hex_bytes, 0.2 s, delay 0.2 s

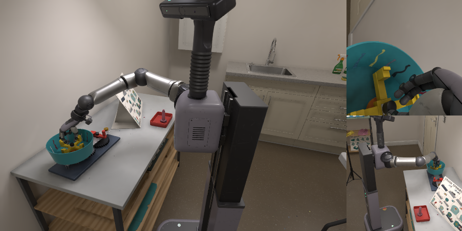R -465 544 734, 0 100 0, -91 0 -42, 17, tips 13 25 104, 20 54 105, 5 54 105, -9 34 55. Base. Camera 688, 2 47 88, 100 -3 0

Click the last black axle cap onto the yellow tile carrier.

800800800800800800ED98018108007FD7F18008007DE800800800800800800800
